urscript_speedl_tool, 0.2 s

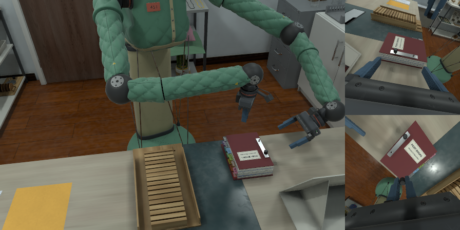R 277 809 1002, 0 100 0, -40 0 -92, 15. L 455 885 964, -84 54 -10, -12 0 99, 110. Base. Camera 1012, -2 62 79, 100 3 0

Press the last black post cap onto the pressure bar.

speedl(in_tool([0.174, -0.075, 0.143, 0.03, -0.01, -0.31]), a=5) # right
rq_move(255) # right
speedl(in_tool([0.000, 0.000, 0.000, 0.00, 0.00, 0.00]), a=5) # left
rq_move(0) # left
set_base([0.000, 0.000, 0.00])
